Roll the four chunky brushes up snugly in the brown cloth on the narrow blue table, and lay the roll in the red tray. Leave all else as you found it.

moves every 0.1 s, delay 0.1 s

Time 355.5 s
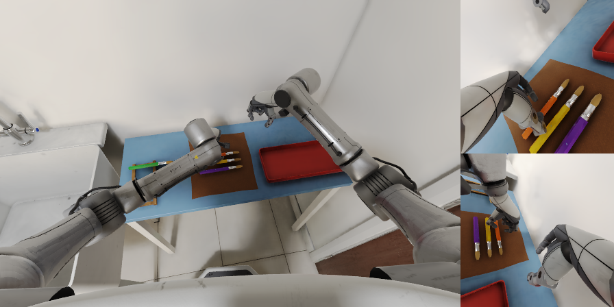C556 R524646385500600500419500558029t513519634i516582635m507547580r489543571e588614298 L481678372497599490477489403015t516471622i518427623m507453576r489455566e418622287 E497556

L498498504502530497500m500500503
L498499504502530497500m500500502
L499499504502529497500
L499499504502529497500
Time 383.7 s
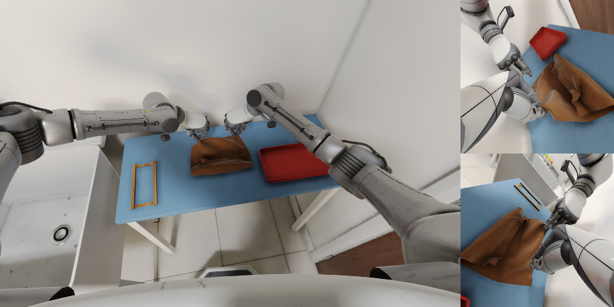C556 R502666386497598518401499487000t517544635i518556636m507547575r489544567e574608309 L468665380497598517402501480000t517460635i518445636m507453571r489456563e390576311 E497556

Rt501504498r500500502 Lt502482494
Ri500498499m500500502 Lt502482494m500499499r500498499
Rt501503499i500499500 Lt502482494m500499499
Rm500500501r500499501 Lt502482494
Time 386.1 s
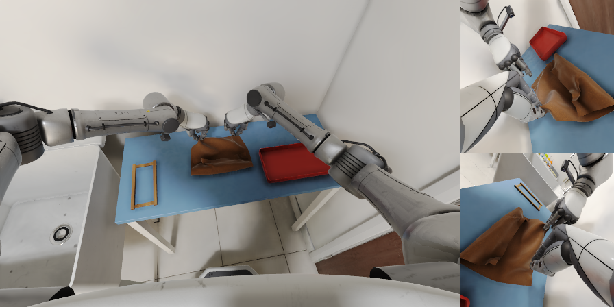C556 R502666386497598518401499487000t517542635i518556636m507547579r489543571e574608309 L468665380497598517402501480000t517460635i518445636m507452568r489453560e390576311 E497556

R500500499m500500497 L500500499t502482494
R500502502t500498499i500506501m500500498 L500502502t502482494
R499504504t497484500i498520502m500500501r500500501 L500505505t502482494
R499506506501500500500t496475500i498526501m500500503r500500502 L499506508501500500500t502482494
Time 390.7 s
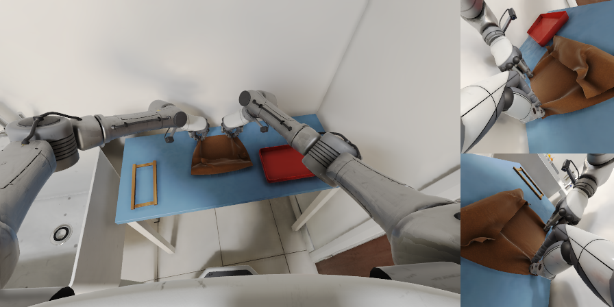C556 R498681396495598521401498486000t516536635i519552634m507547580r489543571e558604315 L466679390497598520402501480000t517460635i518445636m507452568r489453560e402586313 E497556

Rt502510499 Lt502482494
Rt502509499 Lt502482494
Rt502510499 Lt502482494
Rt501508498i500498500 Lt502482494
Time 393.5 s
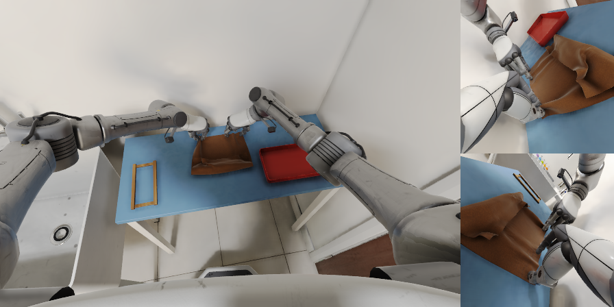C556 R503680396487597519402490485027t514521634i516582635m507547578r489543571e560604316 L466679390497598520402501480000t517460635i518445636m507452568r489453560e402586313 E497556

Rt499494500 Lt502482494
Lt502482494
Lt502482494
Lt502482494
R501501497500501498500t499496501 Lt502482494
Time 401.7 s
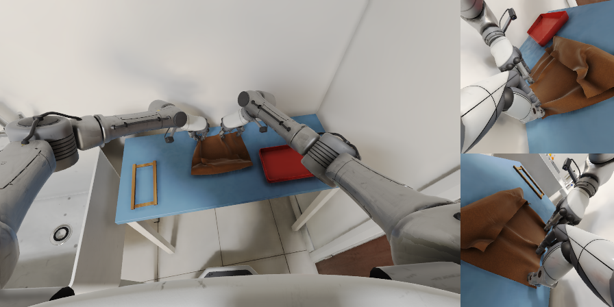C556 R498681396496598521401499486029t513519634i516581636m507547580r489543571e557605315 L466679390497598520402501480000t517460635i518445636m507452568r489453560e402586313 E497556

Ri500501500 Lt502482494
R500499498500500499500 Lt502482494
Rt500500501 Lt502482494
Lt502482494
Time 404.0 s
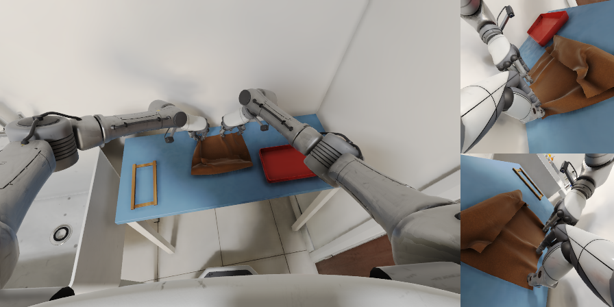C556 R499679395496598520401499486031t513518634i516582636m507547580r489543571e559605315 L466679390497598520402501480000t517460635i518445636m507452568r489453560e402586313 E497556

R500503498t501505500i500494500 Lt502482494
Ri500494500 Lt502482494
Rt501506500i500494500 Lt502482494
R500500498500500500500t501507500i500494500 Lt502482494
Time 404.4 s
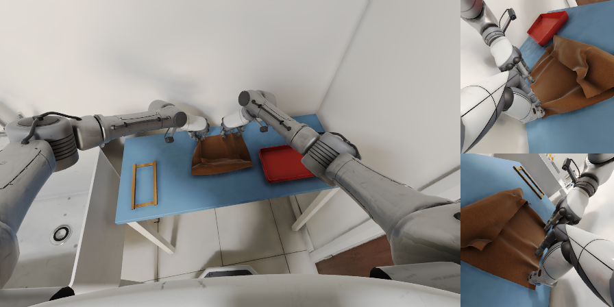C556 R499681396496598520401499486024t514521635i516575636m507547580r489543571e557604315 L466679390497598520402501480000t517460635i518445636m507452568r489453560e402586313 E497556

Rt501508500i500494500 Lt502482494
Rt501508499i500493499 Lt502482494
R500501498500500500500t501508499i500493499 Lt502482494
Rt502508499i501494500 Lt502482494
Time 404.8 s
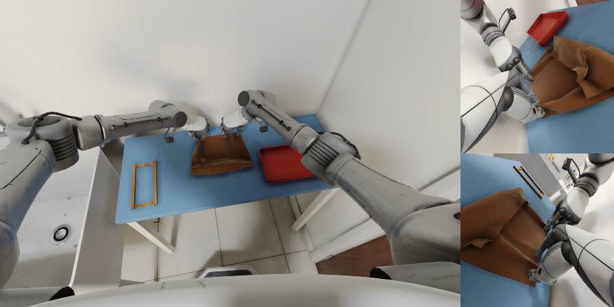C556 R498681396496598521401499486016t514525635i516568636m507547580r489543571e557604315 L466679390497598520402501480000t517460635i518445636m507452568r489453560e402586313 E497556

Lt502482494
R500500497i500496500 Lt502482494
Rt501504500i501495500 Lt502482494
Rt501504500i501495500 Lt502482494
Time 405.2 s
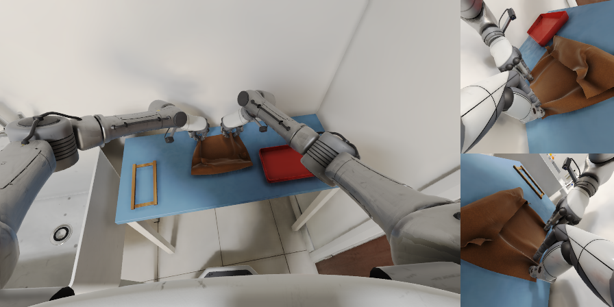C556 R498681396496598521401499486006t516533634i517562636m507547580r489543571e557604315 L466679390497598520402501480000t517460635i518445636m507452568r489453560e402586313 E497556

R501501497500500499500t501504500i501494500 Lt502482494
Rt501504500i501493499 Lt502482494
Rt501504500i501493498 Lt502482494
Rt501504500i501493498 Lt502482494
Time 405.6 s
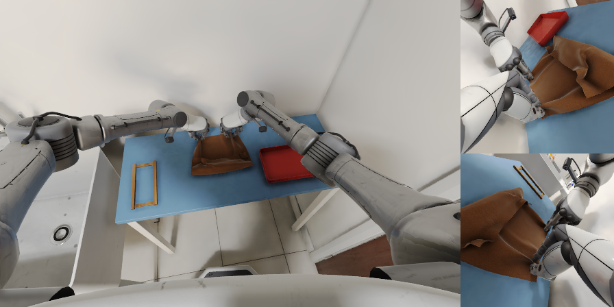C556 R498681396497598521401500486000t516537634i518558636m507547580r489543571e557604315 L466679390497598520402501480000t517460635i518445636m507452568r489453560e402586313 E497556

Rt501504500 Lt502482494
Rt501505500 Lt502482494
Rt501505500 Lt502482494
Rt501505499 Lt502482494
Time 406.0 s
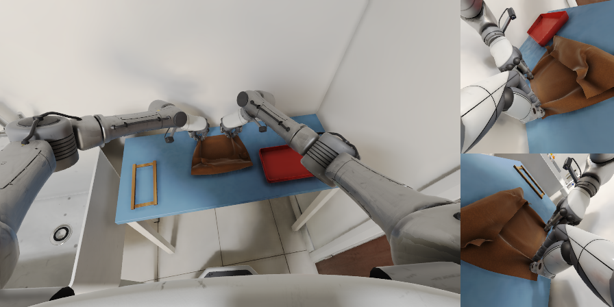C556 R498681396497598521401500486000t517539635i518555636m507547580r489543571e557604315 L466679390497598520402501480000t517460635i518445636m507452568r489453560e402586313 E497556

Rt501511496i502489496m500500497r500500498 Lt502482494
Rt502516494i503484493r500500497 Lt502482494
Rt502517494i503483493m500500496r500500497 Lt502482494
Rt502517494m500500497r500500497 Lt502482494
R501499497t502516495m500500497r500500497 L501497498t502482494
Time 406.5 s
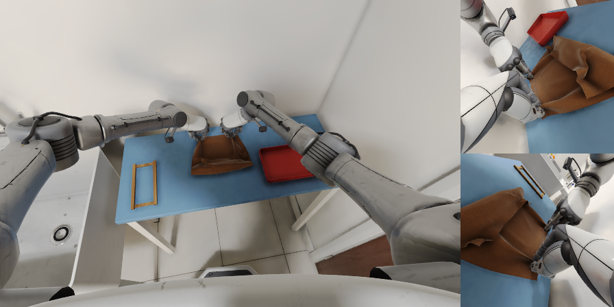C556 R498681396497598521401500486000t517540635i518556636m507547577r489543568e557604315 L466679390497598520402501480000t517460635i518445636m507452568r489453560e402586313 E497556

R501493495t502516494m500500497r500500497 L501493496t502482494
R502486493t502516494m500500497r500501497 L501488493t502482494
R502479490t501513496i502486495m500500497r500501497 L502484489t502482494e489488501
R503476487t501509498i502491497m500500497r500501497e521503497 L502481486t502482494e487486501
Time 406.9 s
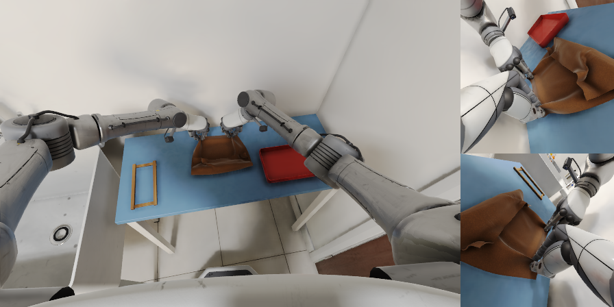C556 R498678394497598521401500486000t517540635i518555636m507547573r489544565e560606314 L466677389497598520402501480000t517460635i518445636m507452568r489453560e400584312 E497556

R503474483498500500500t501509498m500500497r500501498 L503477482499500500500t502482494
R504475481497500500500t501512497i502490496m500501498 L504476481497500500500t502482494
R503480484t502514496i502488495m500501498r500501499 L503481483t502482494
R502488489498500500500t502516495i502486495m500501498r500501499 L502487488t502482494
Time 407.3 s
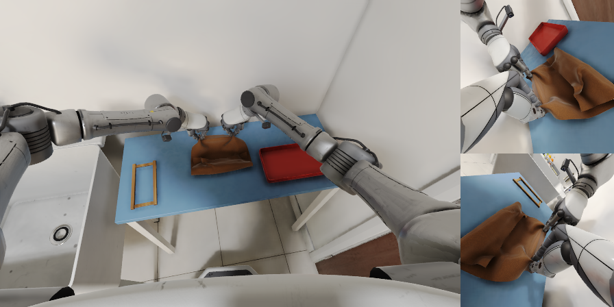C556 R499668388498598519401500486000t517539635i519554635m507547570r489545562e570608311 L467668383496598519402500480000t517460635i518445636m507452568r489453560e393577312 E497556

R501494495t502516495 L501494494499500499500t502482494
Rt501512497i500491497r500501499 L500498498t502482494
Rt501511497m500500501 Lt502482494
Rt501511497i499491497r500500501 Lt502482494
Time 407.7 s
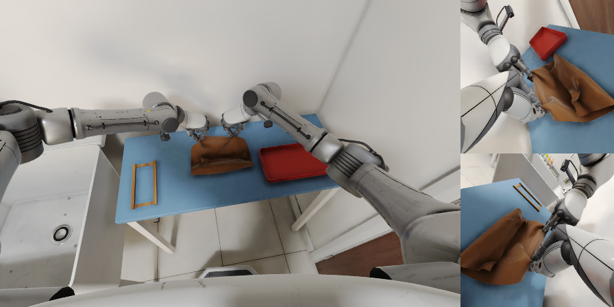C556 R500665386498598517401500487000t517539635i521554635m507548568r489546561e573608310 L468665380497598517402501480000t517460635i518445636m507452568r489453560e391576311 E497556

Rt501511497m500500502 Lt502482494
Rt501511497 Lt502482494
Rr500499501 Lt502482494
Lt502482494
Lt502482494
R500498498 L501498498t502482494
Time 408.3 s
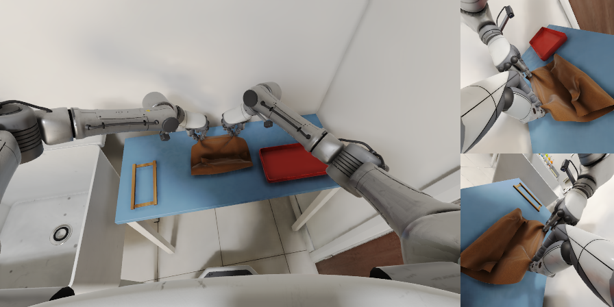C556 R500665386498598517401500486000t516539636i518553635m507548570r489545562e573608310 L468665380497598517402501480000t517460635i518445636m507452568r489453560e390576311 E497556

R501494493 L502494492t502482494
R503488485499500500500 L503488485499500500500t502482494
R505482473497501500500 L505482472497499500500t502482494
R507478462495503500500t502513497i502491497 L506477462495497499500t502482494
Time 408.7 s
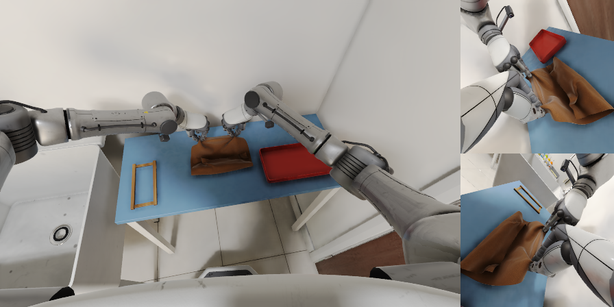C556 R500662382498599516401500487000t516539636i518553635m507548570r489545562e575609309 L468662376497599516402501480000t517460635i518445636m507452568r489453560e389575310 E497556

R508480456494505500500t502514496i502489496 L508480454494495498500t502482494
R508486453493507500500t502516495i502488495m500500499r500501499 L508486452494493498500t502482494
R507496453493509500500t502517494i502485494r500501498 L509496452494491498500t502482494
R508504455493511499500t502518494i502484493m500500498 L508505454494489498500t502482494
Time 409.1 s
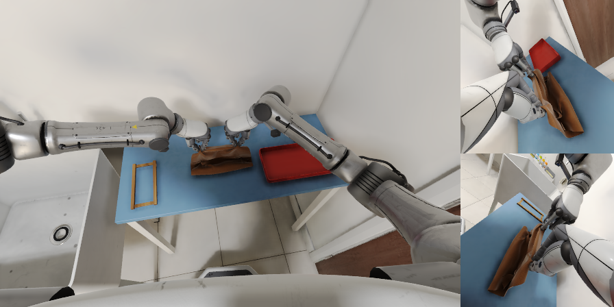C556 R503655364499600509400499495000t517540635i519555635m507548570r489546562e585613301 L471655359498600509404501472000t517460635i518445636m507452568r489453560e379575304 E497556

R507512459494511499500t502519494i503482493 L508513458495489498500t502482494
R506518464495511500500t502519494 L506518464496489499500t502482494
R504523472497510500500t502518494 L505524472497490499500t502482494
R503526480498509500500t502519494 L504527479498491499500t502482494
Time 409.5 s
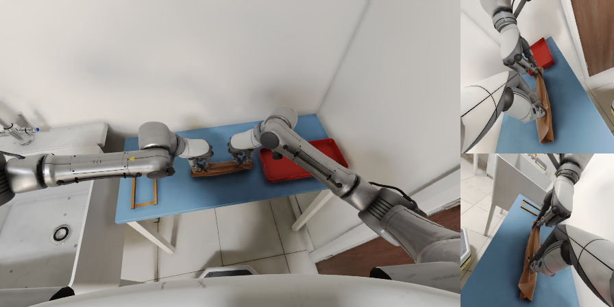C556 R506661348500600501401500511000t517539636i518554635m507548568r489546560e591621287 L474661342500600502410500457000t517460635i518445636m507452568r489453560e376588293 E497556

R503525486499507500500t502518494i503485494e496514477 L503527485498493500500t502482494
R502523489499505500500t502513496i502489496 L502523488499495500500t502482494
R502519491t501511497i501491497 L501519491500497500500t502482494
R502516493500502500500t501511497m500500501r500500501 L501516493501498500500t502482494
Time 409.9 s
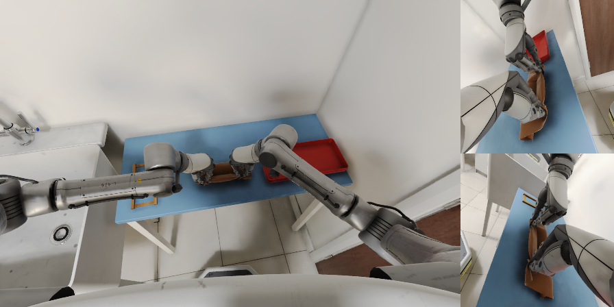C556 R507671343500600499402500520000t517540636i520554635m507548568r489546560e591627277 L475671336500600499414500449000t517460635i518445636m507452568r489453560e378600284 E497556

R501510495t501511497m500500502 L501510496t502482494
Rr500499502 L501504497t502482494
Lt502482494
Lt502482494
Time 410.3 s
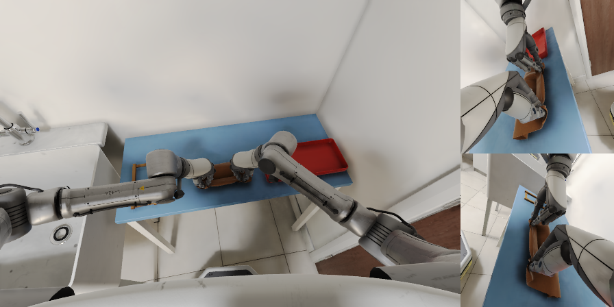C556 R507675341500600500402500521000t516539636i518554635m507548570r489546562e590628274 L475675335500600500415500448000t517460635i518445636m507452568r489453560e379604281 E497556

Lt502482494
Lt502482494
R501499499t501510497i501493498m500499501 Lt502484494i503515494m500500501
Rt499498499i499507501m500499504r500499503 L499499499t499498498i500499499m500501504r500502503
R502500499t497481499i498527502m500500506r500499506 L498499499t497518499i498475501m500501509r500503507
R503500500t496473498i498534500m500500507r500499506 L497499499t496528499i496468500m500500508r500502506
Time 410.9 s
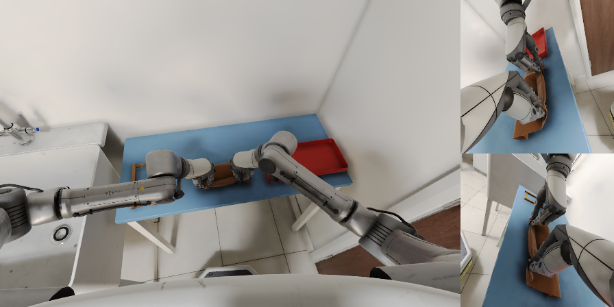C556 R507675341500600500402500521000t516539635i518556636m507547572r489545564e591628274 L475675335500600500415500448000t517460635i520444636m507452570r489454562e379604281 E497556

R503499500i499529499m500500506r500499506 Lt495528499i497469499m500500507r500501506
R503499500t498487499m500499504 L498500499t498515499i499485498m500501504r500501505
R502499499 L498500499t499505500m500501503
R502499499i500502500m500500501 L497499499i500499500
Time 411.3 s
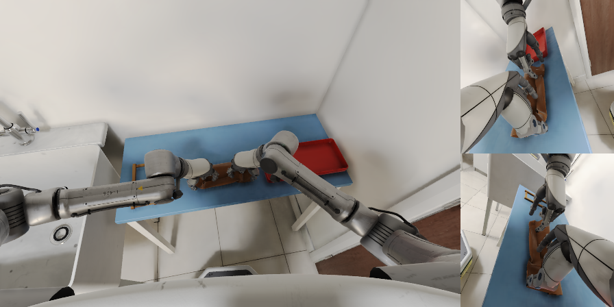C556 R509675342500600500402500521039t512513634i517589635m507547579r489543571e591628274 L474675335500600500415500448039t512487634i516411635m507453579r489457570e378603281 E497556

R503496500 L497496499
R504489501 L497489499
R504483503500501500500 L496483501500499500500
R505480506500502500500 L494480504500498500500
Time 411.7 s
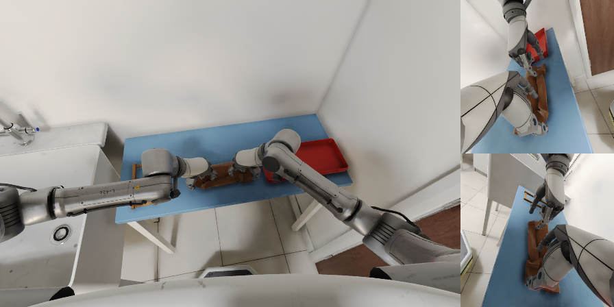C556 R510672342500600500402500521041t512512634i516590635m507547580r489543571e593627274 L473673335500600500415500448040t512488634i516411635m507453580r489457571e377602281 E497556

R506482508500507499500 L492482507499493501500e495492503
R505488511500517499500 L493488509499483500500e501506494
R505495512500525499500 L493494511499475500500
R504498514500528499500 L493498512500472501500
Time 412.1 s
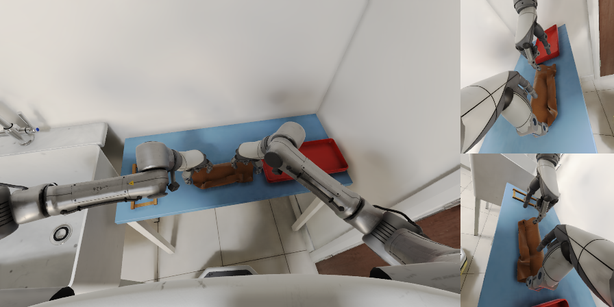C556 R512667346501600499407501537041t512512634i516590635m507547580r489543571e593627275 L470667338500600499425499434040t512488634i516411635m507453580r489457571e375600280 E497556

R504499514500528499500 L493500514500472501500
R504500516500528499500 L493501515500471501500
R505501516500529499500 L493501515499471501500
R505501516500529499500e465512490 L493501515499471501500
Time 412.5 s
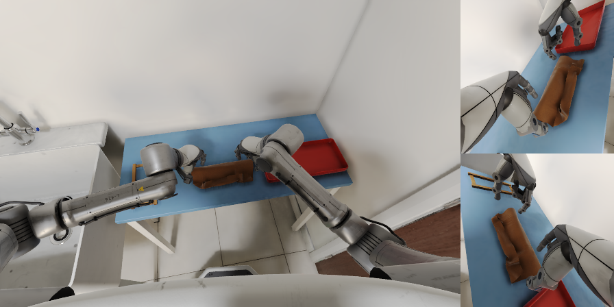C556 R514666353501600498429502570041t512512634i516590635m507547580r489543571e584632269 L466667345500600498457498410040t512488634i516411635m507453580r489457571e381611274 E497556

R504502515500528499500 L493502514500472501500
R504505513500526498500e475505498 L494504512500474502500
R503507510500521498500e489500504 L495507509500479502500
R502509506500511499500e497499504 L498510506500489501500
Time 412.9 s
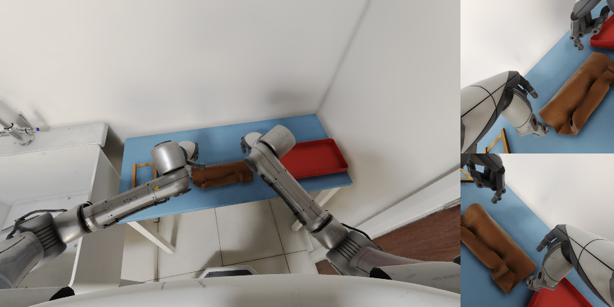C556 R516668359501600496461504592041t512512634i516590635m507547580r489543571e572636266 L464668351501600496493496400040t512488634i516411635m507453580r489457571e391619272 E497556

R501510502e499500502 L499510502
R500506500 L500505500
R500501499501500500500
hold
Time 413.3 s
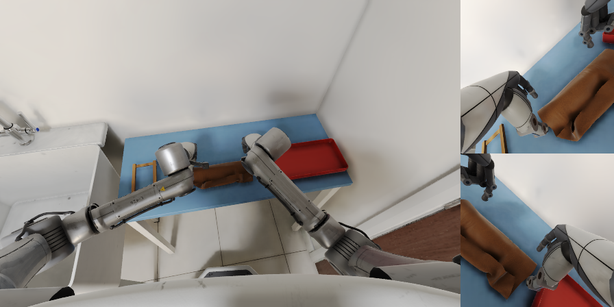C556 R516671360501600496466504594041t512512634i516590635m507547580r489543571e571636267 L463671352500600496499496400040t512488634i516411635m507453580r489457571e394621271 E497556

hold
R500505499t500501500i500497500 L500505499i500503501
R499511498t501503500i500495500 L500511498t500498500i500506501
R498516498 L500516497i500505500
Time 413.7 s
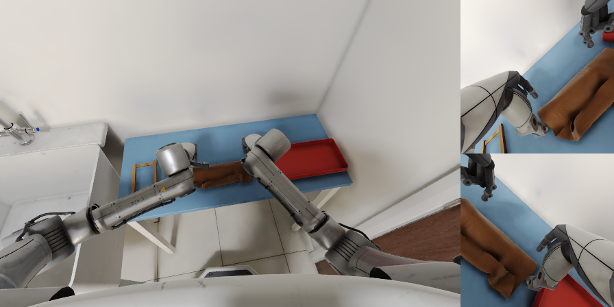C556 R516673360501600496466504594040t512512634i517589635m507547580r489543571e571636266 L463673352500600496499496400039t512488634i516412636m507453580r489457571e394622271 E497556

R498517498i500495500 L500517497i500505500e502503497
R499515498t501502500i500495500 L500516497t500498500i500506500e502502498
R500512498i499495500 L500512497i500505500
R500507498t500502500i499495500 L500506498t500498500i500506500
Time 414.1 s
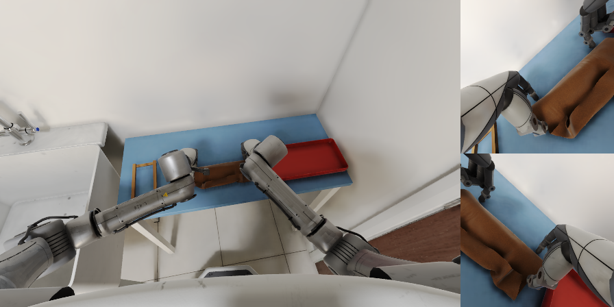C556 R515679360501600496466504594034t513515634i516582635m507547580r489543571e570637265 L463680351500600496499496400033t513486634i516419636m507453580r489457571e395623269 E497556

Rt501503500i500495500 Lt501497500i500507500
Ri500495500 Lt501496500
Rt501504500i501494500 Lt501495500i500507500
Rt500504500i500494500 Lt501495500i500507500
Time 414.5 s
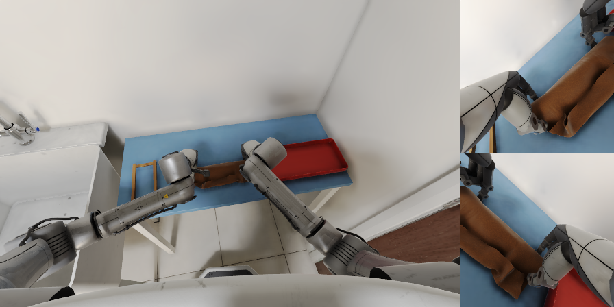C556 R515680360501600497466504594029t513518634i516578636m507547580r489543571e570637264 L463680351500600497499497400027t513482634i516425636m507453580r489457571e395623269 E497556

Rt500504500i500494500 Lt501495500i500508499
Rt501504500i500494500 Lt501495500i501508499
Rt501504500i501494500 Lt501495500i501508499
Rt501504500i501493499 Lt501495500
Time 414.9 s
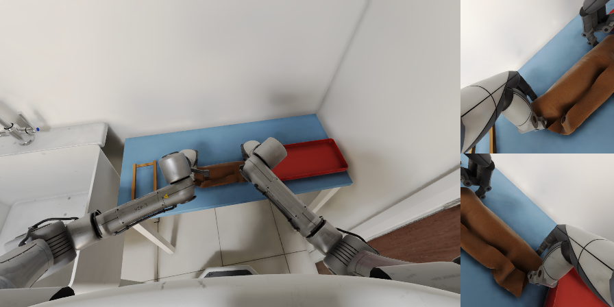C556 R515680360501600497466503594021t514522634i516573636m507547580r489543571e570637264 L463681351500600496499496400017t514476634i517433636m507453580r489457571e395623269 E497556

Rt501504500i501493499 Lt501495500i501505500
Rt500504500i500494500 Lt501495500i500504500
Rt501504500 Lt501495500i500504500
Rt501504500i500495500 Lt501495500i500505500
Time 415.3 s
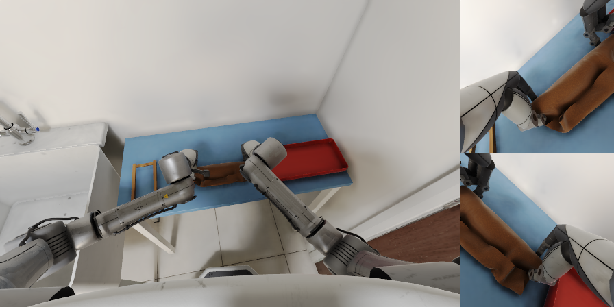C556 R515680359501600497466504594014t515527634i517566636m507547580r489543571e570637264 L463681351500600496499496400009t515471634i517438636m507453580r489457571e395623269 E497556

Rt501504500i501493500 Lt501495500i501505500
Rt501504500 Lt501495500i501506500
Rt501504500i501493499 Lt501495500i501507499
Rt501504500i501492499 Lt501495500i501506499
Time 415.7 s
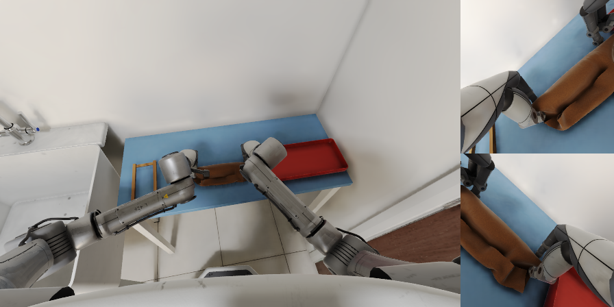C556 R515680360501600497466504594007t515531634i517561636m507547580r489543571e570637264 L463681351500600496499496400001t516465634i518443636m507453580r489457571e395623269 E497556

Rt501505500 Lt501495500
Rt501505500i501494499 Lt501494500i500504499
Rt501505500i501494498 Lt501493500
Rt501506500 Lt501492500
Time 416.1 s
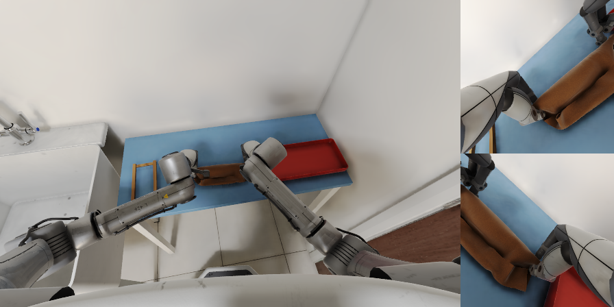C556 R515681359501600496466504594001t516534635i518556636m507547580r489543571e570637264 L463681351500600496499496400000t516463635i518445636m507453580r489457571e395623269 E497556

Rt501507500 Lt501493498i501504499
Rt501506499 Lt502486495i502511496m500500498r500499498
Rt501512496i501490496m500500498r500500498 Lt502481493i503517493m500500496r500500497
Rt502517494i503484494m500500496r500500497 Lt502479493i503518493r500500497
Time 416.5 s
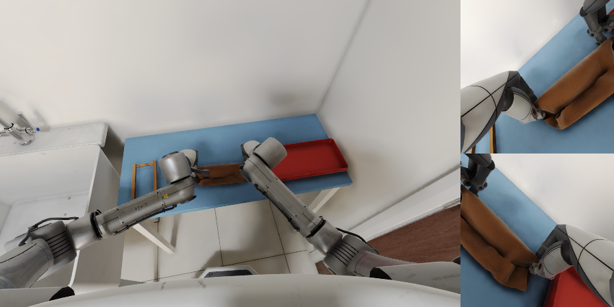C556 R515681359501600496466504594000t516536635i518556636m507547580r489543571e570637264 L463681351500600496499496400000t516462635i518445636m507453579r489457570e395623269 E497556

Rt502518494i503483494r500500497 Lt502480494m500500497r500500497
Rt502517495m500500497r500500497 Lt502480494m500500497r500500497
Rt502516495m500500497r500500497 L500500499t502480494m500500497r500500497
Rt502519494i502483493m500500497r500500497 Lt502480493m500500497r500499497
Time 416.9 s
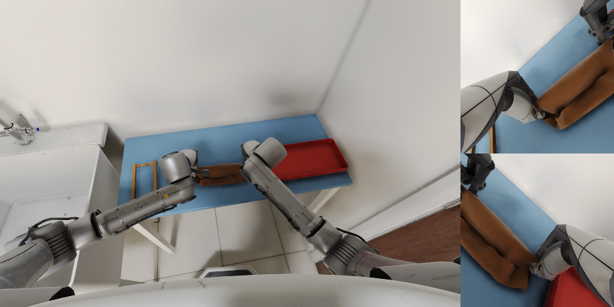C556 R515680360501600496466504594000t516536635i519554635m507547576r489543567e570637264 L463681351500600496499496400000t516461636i519446635m507453574r489457566e395623269 E497556

R501500500t502519494m500500497r500500497 Lt503480493m500500497r500499497
Rt502519494m500500497r500501497 Lt503480493m500500497r500499497
Rt502520494m500500497r500501497 Lt503480493m500500497r500499497
Rt502520494m500500497r500501497 Lt503480493m500499497
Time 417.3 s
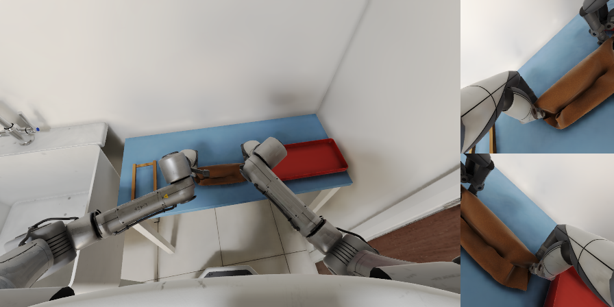C556 R515681360501600496466504594000t516536635i518553635m507547572r489544563e570637264 L463681351500600496499496400000t516461636i519446635m507453571r489456562e395623269 E497556

Rt502520494m500500497r500501498 Lt503480493r500499499
R501496499t502520494m500501498 L500496499t503480493m500499499r500498499
R501489499t502520494m500501498r500502499 L501489499t503480493m500499499
R501480500501500500500t502520494 L502479500502499500500t503480493
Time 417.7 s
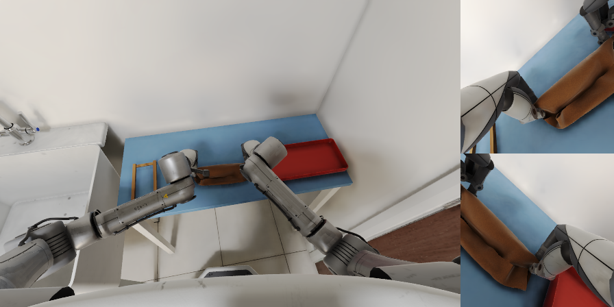C556 R515680360501600496466504594000t516536635i518553635m507548568r489545561e570637264 L463680351500600496499496400000t516461636i519446635m507452568r489454560e395623269 E497556

R502472501503500501500t502520494 L503471501504500500500t503480493
R504465501506500502500t502520494 L504466501506500500500t503480493e496495506
R506461501508500503500t502520494 L506461502507500500500t503480493
R507458502508500503500t502520494 L508458502509500500500t503480493
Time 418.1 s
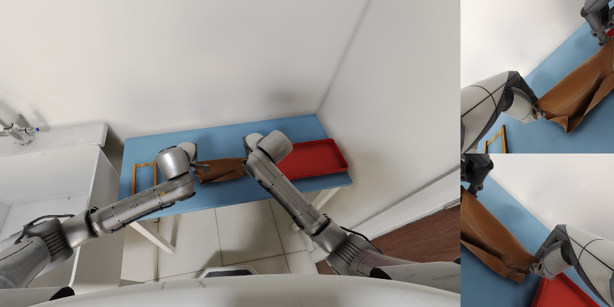C556 R516668360499600502466498594000t516536635i518553635m507548568r489547560e572637264 L464668351500600502499503400000t516461635i519446635m507451567r489453560e394622270 E497556

R508458503508500503500t502520494 L509457503510500500500t503480493
R507463503508500503500t502520494 L508463503509500500500t503480493
R505471502506500502500t502520494 L506471502506500500500t503480493e501496508
R503482501504500501500t502520494 L503482501504500500500t503480493e500496507
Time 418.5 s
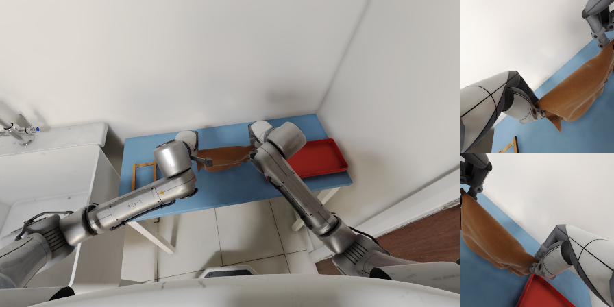C556 R519652362495599514467486593000t516536635i518553635m507548568r489547560e575636264 L467652353500599515499515401000t516461635i519446635m507451567r489453560e394621272 E497556

Rt502520494 L501492500t503480493
R501498499t502520494 Lt503480493
Rt502520494 L500499499t503480493
Rt502520494 Lt503480493
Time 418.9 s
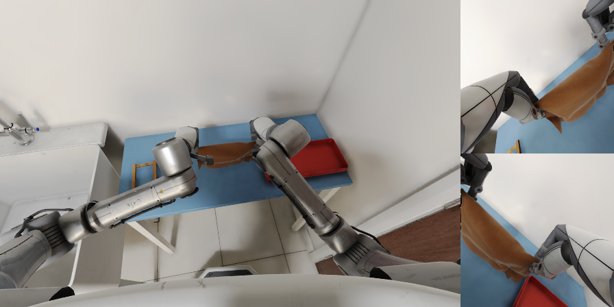C556 R519649363495599516467483593000t516536635i518553635m507548568r489547560e576636264 L468649354500598517499517402000t516461635i519446635m507451567r489453560e394620273 E497556

Rt502520494 Lt503480493
Rt502520493 Lt503480493
Rt502520493 L500500499t503480493
Rt502520494 Lt503480493
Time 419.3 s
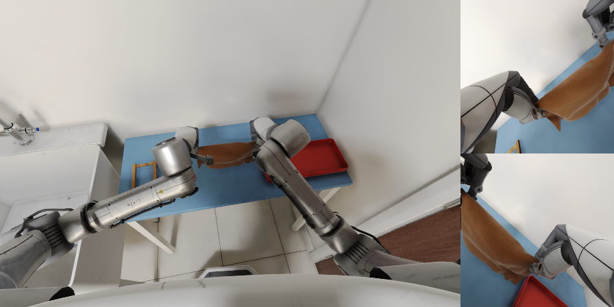C556 R519649363495599516467483593000t516536635i518553635m507548568r489547560e576636264 L467649354500598517499517402000t516461635i519446635m507451567r489453560e394620273 E497556

Rt502520494 Lt503480493
Rt502521494 Lt503480493
Rt502521494 Lt503480493
Rt502521494 Lt503480493
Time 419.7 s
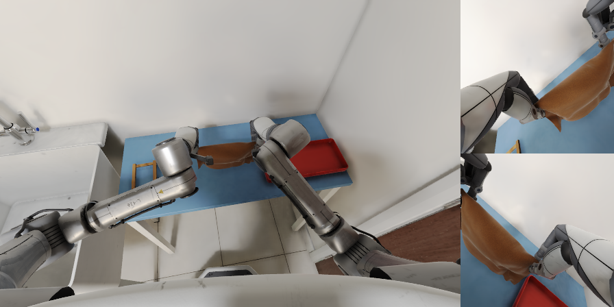C556 R519649363495599516467483593000t516536635i518553635m507548568r489547560e576636264 L467649354500598517499517402000t516461635i519446635m507451567r489453560e394620273 E497556

Rt502521493 Lt503480493
Rt502521493 Lt503480493
Rt502521493 Lt503480493
R500499499t502521493 Lt503480493
Rt502521493 Lt503480493
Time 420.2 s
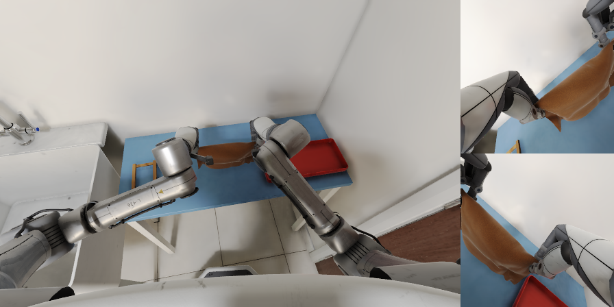C556 R519649363495599516467483593000t516536636i518553635m507548568r489547560e576636264 L467649354500598517499517402000t516461635i519446635m507451567r489453560e394620273 E497556

R504499500501500500500t502521493 L504499500501500500500t503480493
R513499502502501500500t502521493 L512499502502500498500t503480493
R526499505504501499500t502521493 L525499505504501496500t503480493
R539500509506502498500t502521493 L539499509507502494500t503480493
R549500512508503497500t502521493e531493490 L549500512509502492500t503480493e532510507
